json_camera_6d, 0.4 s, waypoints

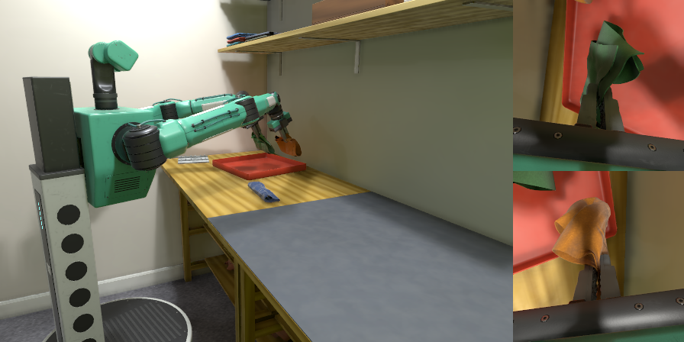R 147 -155 1733, 39 80 45, 75 -56 35, 6. L 13 -184 1841, 39 80 46, -75 56 -35, 6. Base. Camera 443, 0 -97 -25
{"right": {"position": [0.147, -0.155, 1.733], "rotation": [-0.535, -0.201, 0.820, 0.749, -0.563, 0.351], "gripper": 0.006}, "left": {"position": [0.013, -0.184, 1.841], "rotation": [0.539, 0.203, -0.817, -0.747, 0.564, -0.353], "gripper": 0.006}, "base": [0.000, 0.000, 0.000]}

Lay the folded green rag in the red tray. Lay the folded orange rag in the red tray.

{"right": {"position": [0.147, -0.155, 1.735], "rotation": [-0.532, -0.205, 0.822, 0.752, -0.562, 0.346], "gripper": 0.005}, "left": {"position": [0.014, -0.184, 1.840], "rotation": [0.541, 0.201, -0.817, -0.744, 0.566, -0.354], "gripper": 0.005}, "base": [0.013, 0.037, 0.014]}
